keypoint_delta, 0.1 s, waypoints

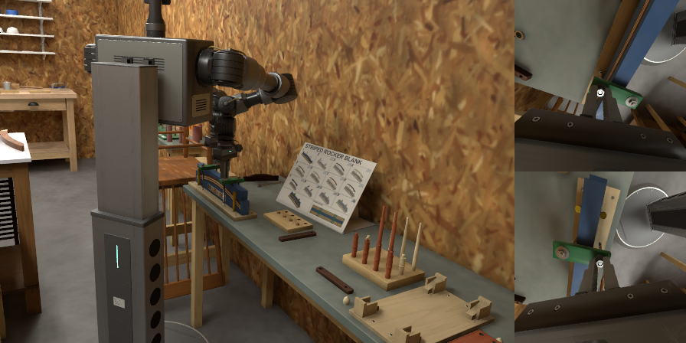R -110 513 1756, 0 100 0, -56 0 -83, 12. L -164 514 1990, 0 100 0, -78 0 -63, 12. Base. Camera 667, 1 27 96, 100 -5 0

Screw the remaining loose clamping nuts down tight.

R500500500500500482500500518 L501499500505501511493501486 B500500499
